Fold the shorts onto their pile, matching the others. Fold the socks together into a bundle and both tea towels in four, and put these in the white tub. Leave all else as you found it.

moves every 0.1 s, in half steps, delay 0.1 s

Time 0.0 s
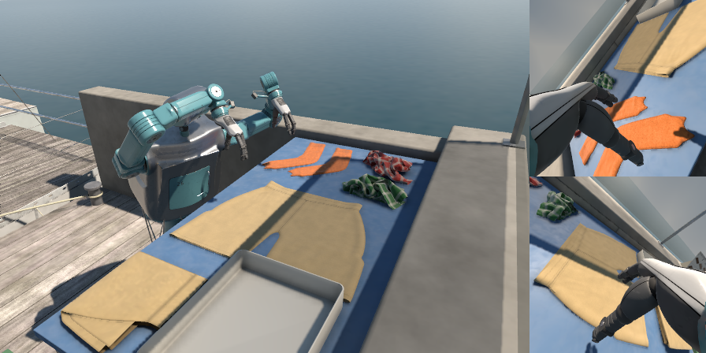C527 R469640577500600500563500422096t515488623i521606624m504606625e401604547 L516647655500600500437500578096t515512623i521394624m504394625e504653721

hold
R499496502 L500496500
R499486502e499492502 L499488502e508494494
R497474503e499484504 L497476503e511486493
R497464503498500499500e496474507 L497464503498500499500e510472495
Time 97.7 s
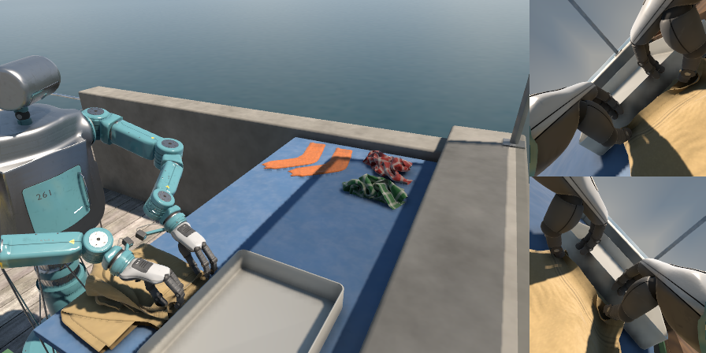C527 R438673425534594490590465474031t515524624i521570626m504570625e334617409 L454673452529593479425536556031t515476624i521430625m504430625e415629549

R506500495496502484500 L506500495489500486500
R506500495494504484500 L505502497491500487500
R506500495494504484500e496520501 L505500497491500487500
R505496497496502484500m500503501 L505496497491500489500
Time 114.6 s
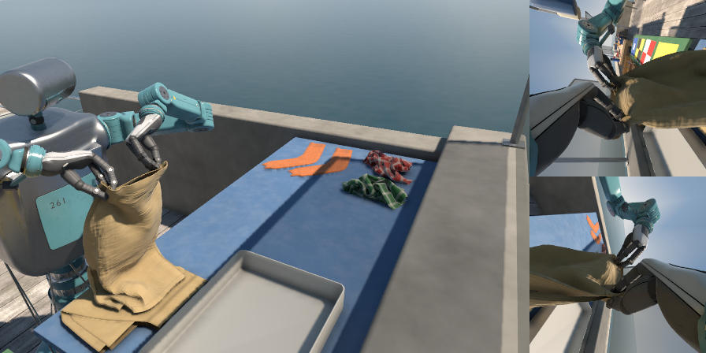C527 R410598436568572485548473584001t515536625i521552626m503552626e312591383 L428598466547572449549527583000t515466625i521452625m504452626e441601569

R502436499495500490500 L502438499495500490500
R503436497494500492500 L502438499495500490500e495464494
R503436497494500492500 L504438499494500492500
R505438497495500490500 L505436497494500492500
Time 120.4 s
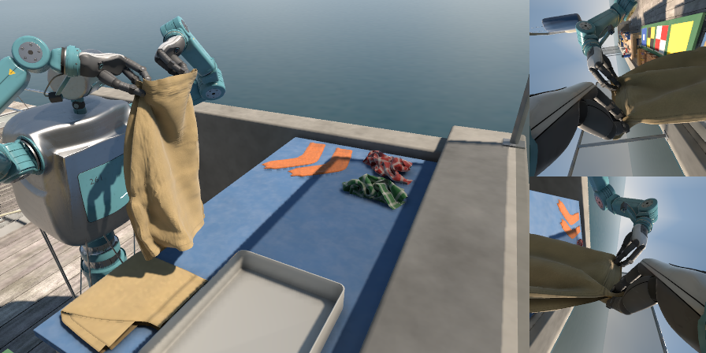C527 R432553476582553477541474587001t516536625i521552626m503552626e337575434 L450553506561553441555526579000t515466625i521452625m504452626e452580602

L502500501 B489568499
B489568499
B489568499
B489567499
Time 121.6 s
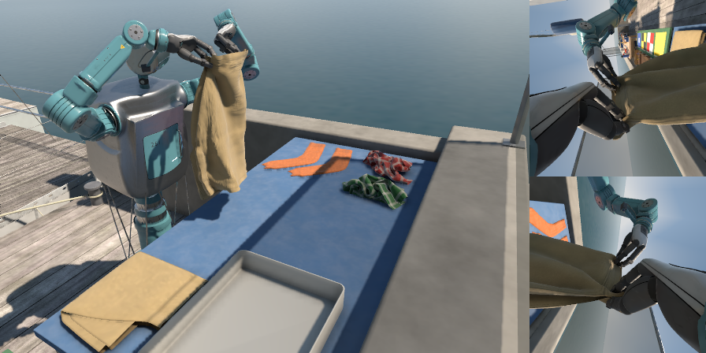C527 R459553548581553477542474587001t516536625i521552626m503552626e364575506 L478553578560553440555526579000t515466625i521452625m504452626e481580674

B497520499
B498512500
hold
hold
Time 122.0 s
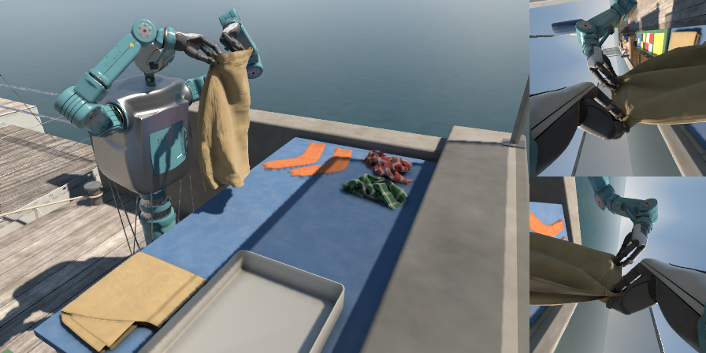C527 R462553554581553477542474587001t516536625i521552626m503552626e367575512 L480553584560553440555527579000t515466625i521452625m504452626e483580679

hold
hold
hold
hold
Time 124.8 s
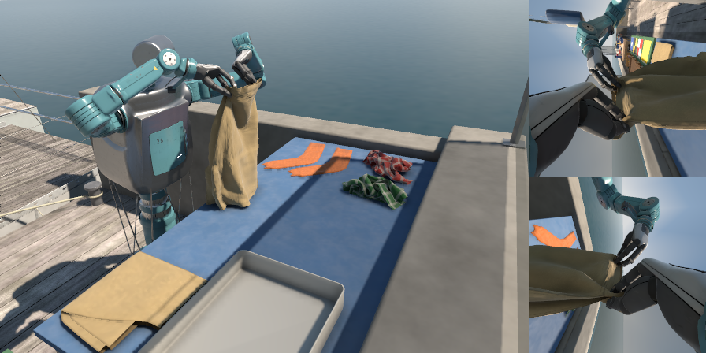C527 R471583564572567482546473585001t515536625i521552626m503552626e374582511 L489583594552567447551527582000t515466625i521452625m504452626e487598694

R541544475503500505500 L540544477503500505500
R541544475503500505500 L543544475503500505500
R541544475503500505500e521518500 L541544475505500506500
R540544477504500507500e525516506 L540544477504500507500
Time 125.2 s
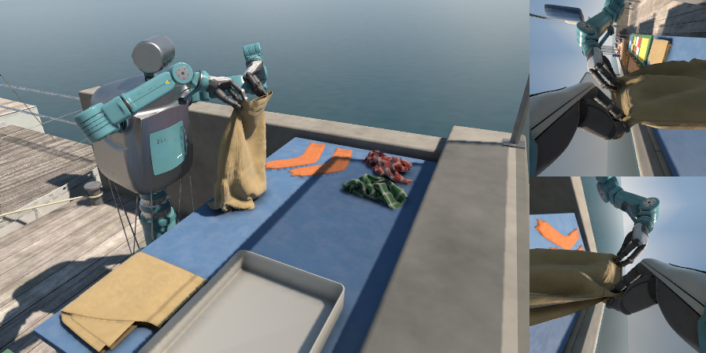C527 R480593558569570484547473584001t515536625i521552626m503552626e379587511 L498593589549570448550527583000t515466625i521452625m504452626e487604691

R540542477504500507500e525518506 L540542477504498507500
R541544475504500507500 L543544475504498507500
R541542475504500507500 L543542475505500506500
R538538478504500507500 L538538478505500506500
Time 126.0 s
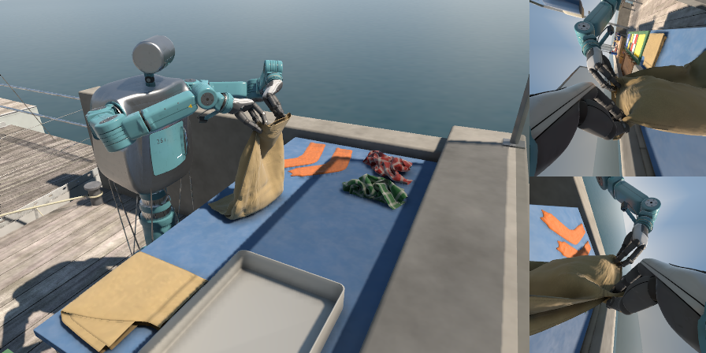C527 R495608550562577488550473582001t515536625i521552626m503552626e389596514 L512608580541577452547527584000t515466625i521452625m504452626e488610682

R512512493501500502500 L512512493
hold
hold
hold
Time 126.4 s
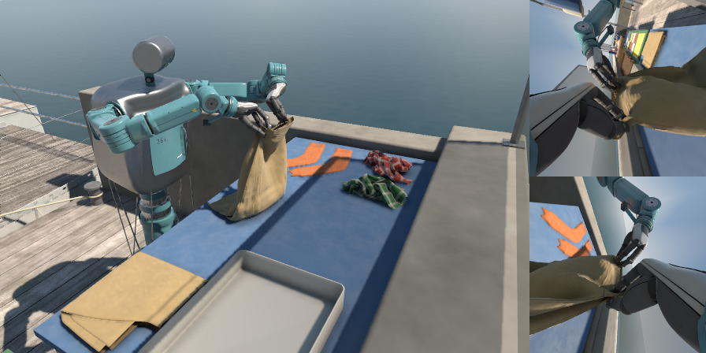C527 R497610549562578488550473582001t515536625i521552626m503552626e391597515 L514610579541578452547527584000t515466625i521452625m504452626e488611681

hold
hold
hold
R501498498
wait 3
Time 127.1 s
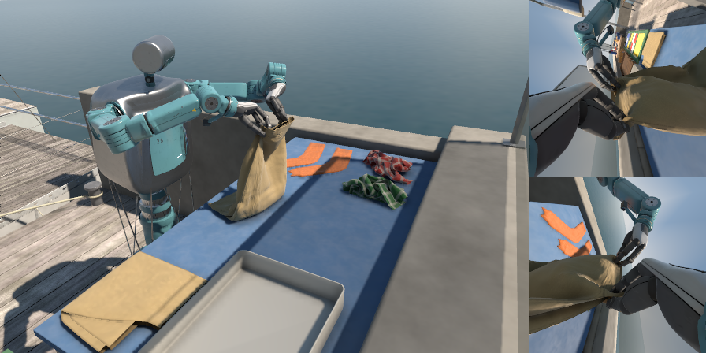C527 R497610549562578488550473582001t515536625i521552626m503552626e391597515 L514610579541578452547527584000t515466625i521452625m504452626e488611681

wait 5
R498500501 L499500502
R495500503 L497500503 B502499500
R495498503 L496500505 B503499499
R495500503 L494500505 B504499499
R493500508 L493500508 B505500499
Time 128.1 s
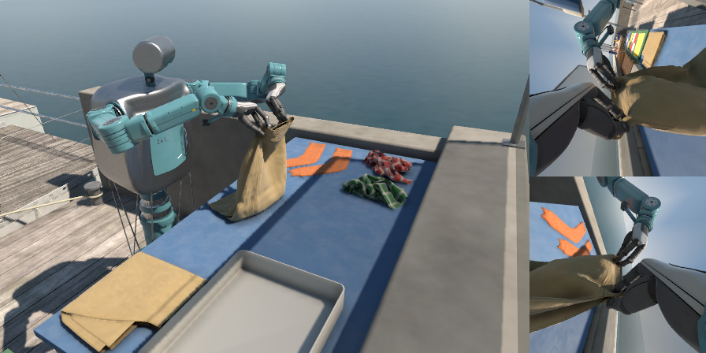C527 R496610548562578488550473582001t515536625i521552626m503552626e391597513 L514610579541578452547527584000t515466625i521452625m504452626e489611681

R491498510 L492498512 B506500499
R491500510 L492500512 B506499499
R488500511500498500500 L488500511502498501500 B507499499
R486498512 L486498512 B509499499
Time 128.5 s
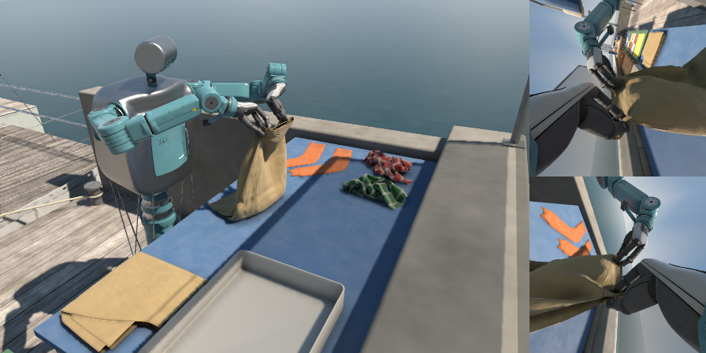C527 R496610549562578488550473582001t515536625i521552626m503552626e391597512 L514610579541578452547527584000t515466625i521452625m504452626e491612682

R487498517e490488497 L487498517e499494523 B510499499
R487500517 L486500519 B511498498
R482498518 L482500520 B511498498
R480500517 L480500519 B512499498
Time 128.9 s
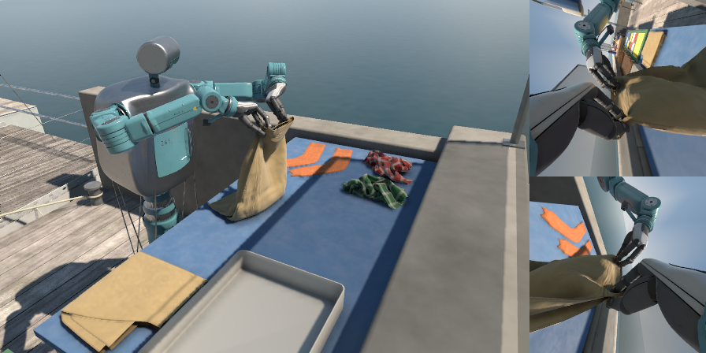C527 R496610549562578488550473582001t515536625i521552626m503552626e392595507 L514610579541578453547526584000t515466625i521452625m504452626e495611683

R482500520 L481500521 B513499498
R483500522499498502500 L482500524499498502500 B513498498
R479500521 L479500523 B514498498
R477498522 L477498522 B515498498
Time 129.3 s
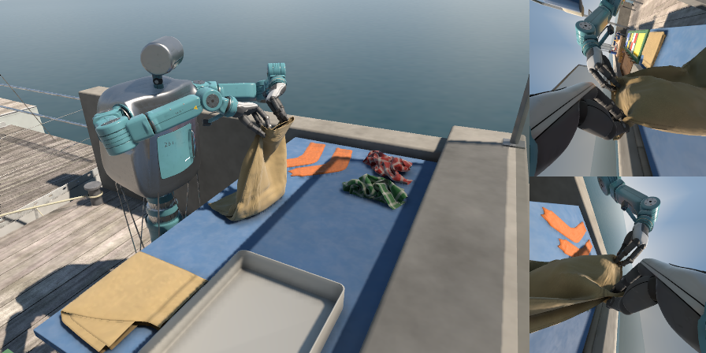C527 R496610549561578488550473582001t515536625i521552626m503552626e394594503 L514610579541578453546527584000t515466625i521452625m504452626e499612683

R479500523 L478500525 B515498497
R478502525500498500500 L478502525 B515498497
R476498524 L475500526 B516498497
R476498524 L475498526500498500500 B517498498
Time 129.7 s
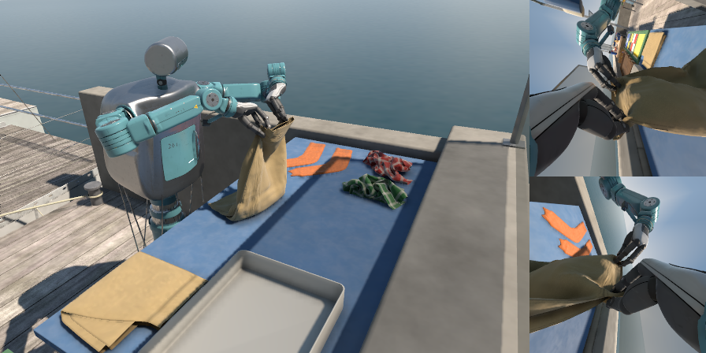C527 R496610549562578488550473582001t515536625i521552626m503552626e396593497 L514610579541578452547527584000t515466625i521452625m504452626e504612683

R477500527e490486499 L475500526 B517498498
R477500527500498500500e488486498 L475500528 B516498497
R475498526 L473498527 B516498497
R474500525 L473500527 B517498497
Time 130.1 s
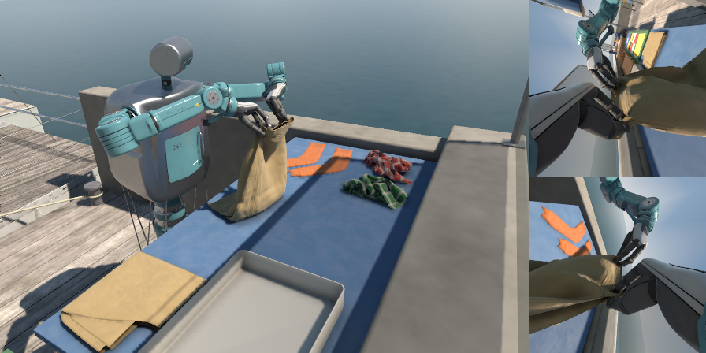C527 R497610549562578488550473582001t515536625i521552626m503552626e398591494 L514610579541578452547527584000t515466625i521452625m504452626e508612684

R475502526 L477502527502498501500 B517498498
R477500527 L477500527 B517498498
R475498526500498500500 L475498528 B516498497
R475498526 L473498527500500500500 B516498497
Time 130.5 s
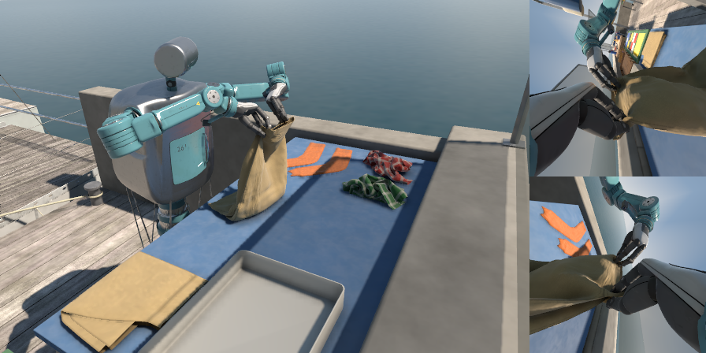C527 R497610549562578488550473582001t515536625i521552626m503552626e403590487 L514610579541578453546527584000t515466625i521452625m504452626e513611684

R476500524 L475500526 B516498497
R478500525 L478500525 B516498498
R479500523500498500500 L478500525500498500500 B515498498
R479498523 L478500525 B514498498
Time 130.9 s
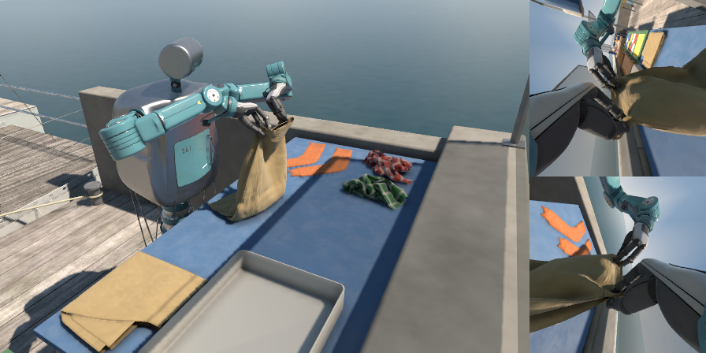C527 R497610548562578487550473582001t515536625i521552626m503552626e405589484 L514610579541578452547527584000t515466625i521452625m504452626e516611684

R479498521 L479500523 B514498497
R481500521e499488502 L479500521 B513498498
R482500520 L482500520 B513499498
R482498520 L482498520 B512499498
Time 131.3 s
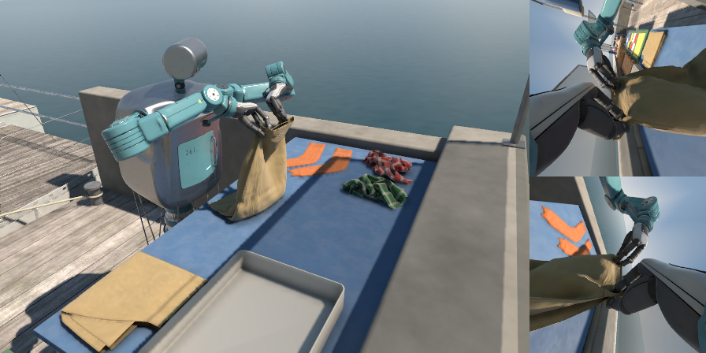C527 R497610548562578488550473582001t515536625i521552626m503552626e410587479 L514610579541578452547527584000t515466625i521452625m504452626e519610684

R484500518500498500500 L484500518 B511499498
R485500516 L485500516 B510498498
R485500514 L485500516500498500500 B510498499
R488498513 L485498514 B509499499
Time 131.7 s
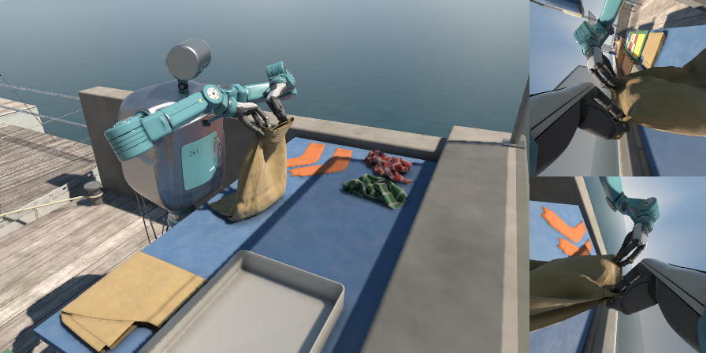C527 R496610548562578488550473582001t515536625i521552626m503552626e412587477 L514610578541578452547527584000t515466625i521452625m504452626e521609684

R490500512 L490500512 B507500499
R490500512 L492500512 B506499499
R491498510 L491500510 B506499499
R492498506 L492498506 B505499499
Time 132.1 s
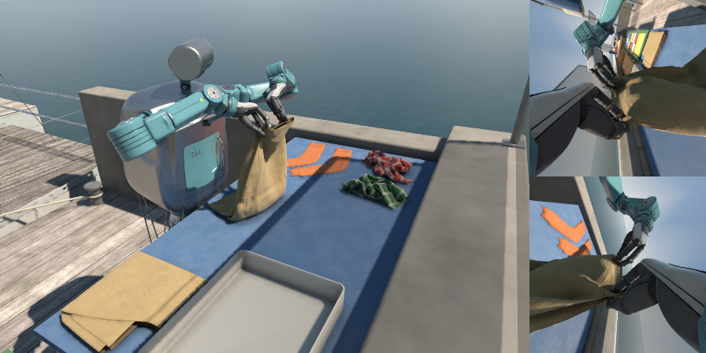C527 R497610548562578487550473582001t515536625i521552626m503552626e415586475 L514610579541578452547527584000t515466625i521452625m504452626e522608684

R496500505 L496500507 B504500499
R496500505
L497500503
hold
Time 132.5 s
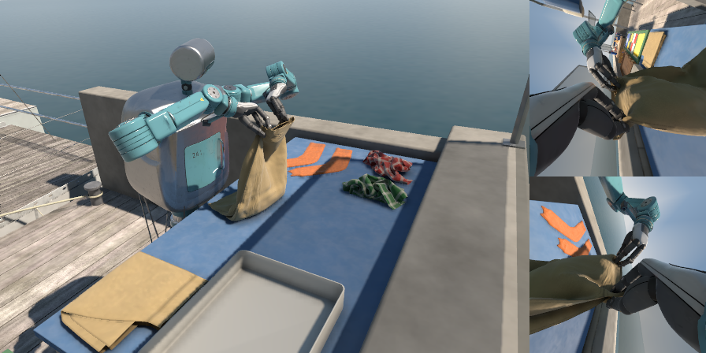C527 R497610548562578487550473582001t515536625i521552626m503552626e416586474 L514610579541578452547527584000t515466625i521452625m504452626e523608684

hold
hold
R500500500
hold
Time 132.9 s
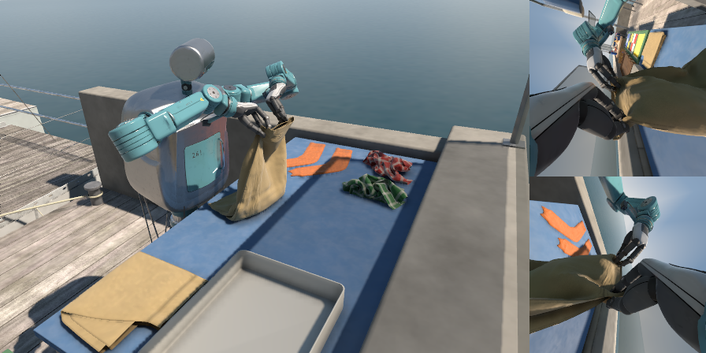C527 R497610548562578487550473582001t515536625i521552626m503552626e416586474 L514610579541578452547527584000t515466625i521452625m504452626e522608684

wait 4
R502504499 L503504497
R506508495 L508510494
R511514491502502501500 L513516491502502501500
R514520488501502502500 L516518488501504502500
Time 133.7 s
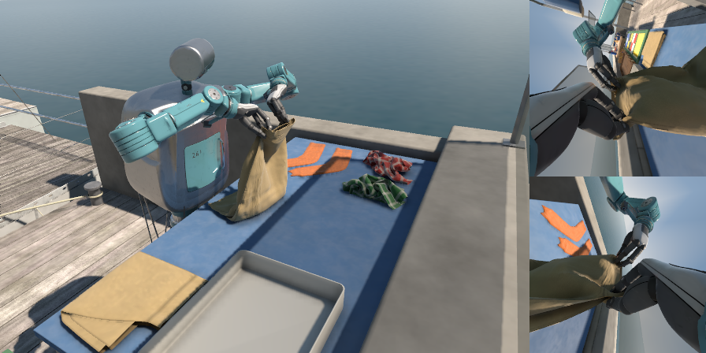C527 R497611548562578487551473582001t515536625i521551626m503552626e416586474 L515612578541578452547527584000t515466625i521452625m504452626e523608684

R517524486501502502500 L519524485
R519530485501504502500 L524530482501502502500
R522536482 L528536477501504502500
R526540476501504502500 L531538474501504502500
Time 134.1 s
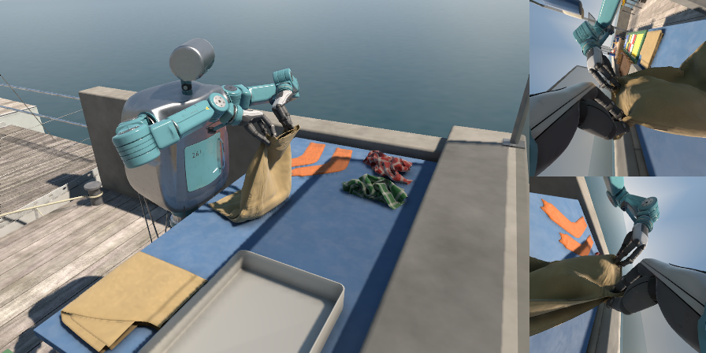C527 R501617545560579487553473580001t515536625i521551626m503552626e417590473 L520617574538579452549527583000t515466625i521452625m504452626e524611682

R528542475501506502500 L533540472502504501500
R528540477501506502500 L533542472502504501500
R528540477501504502500 L533542474501504502500
R528542475501504502500 L531542474501506502500
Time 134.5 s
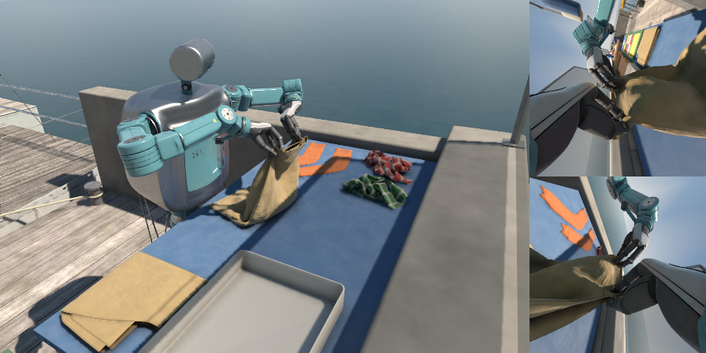C527 R508627539558580486557473578001t515536625i521551626m503552626e419597473 L527627568535580452551527582000t515466625i521452625m504452626e526617677

R526542475501504502500 L531540474503504503500
R526542475503504503500e508516502 L531542472503504503500
R528542475503504503500 L533542472503504503500
R528540475503504503500 L533542474
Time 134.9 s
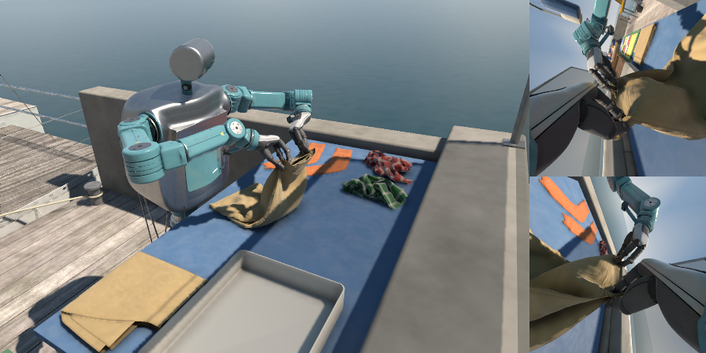C527 R513635534556582486559473576001t515536625i521551626m503552626e420601473 L533635562531582452553527580000t515466625i521451625m504452626e528621673

R526542475 L531542474503502503500
R526542475501502504500 L531540472503502503500
R526542475503504505500 L531540472503502503500
R528542475503504503500 L531542472501502502500e505514468
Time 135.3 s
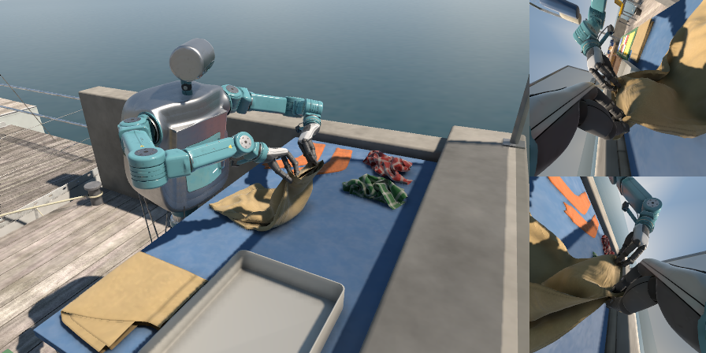C527 R519644529553584486561474574001t515536625i521551626m503552626e422605473 L540644557529584453554526580000t515466625i521451625m504452626e529626666

R529542473503502503500 L529542471501504502500
R527540473503502503500 L531540472503502503500
R527540473501504502500 L531544474503502503500
R529542473501504502500 L531542474503502503500
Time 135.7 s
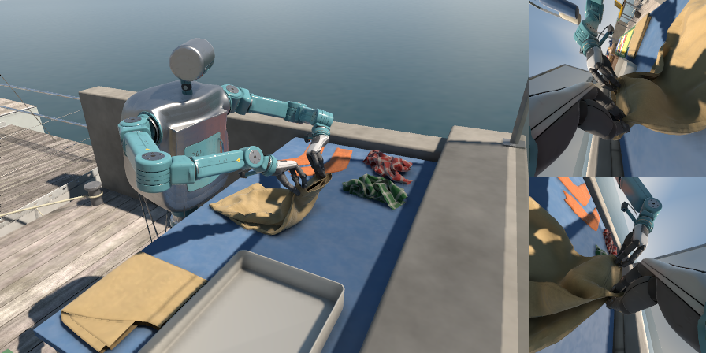C527 R526654523550585486564474572001t515536625i521551626m503552626e426609475 L547655550525585454555526579000t515466625i521451625m504452626e530630656

R531542474503504505500 L531540472503502505500
R531540474505502506500 L531540472503502505500
R529540471505502506500 L533542472503502503500
R529540471505502506500 L533540472505500504500
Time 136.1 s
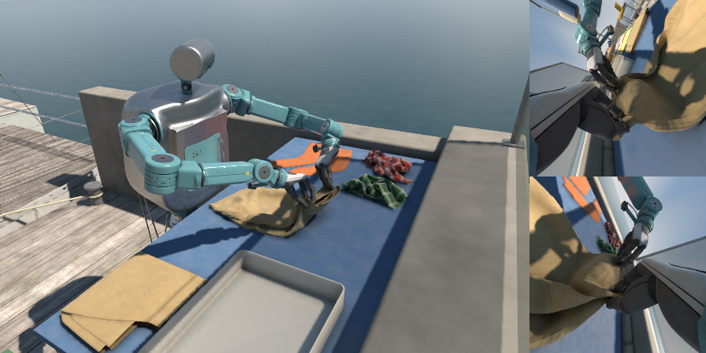C527 R532663517547588488566474570001t515536625i521551626m503552626e430612477 L554664544521587456556526579000t515466625i521451625m504452626e530634647

R531540472505500506500 L533540472507500506500
R533540472505500506500 L534540470505500506500
R533542472505502506500 L534540470505500506500i496525486
R531540472503502505500 L533538472505500504500
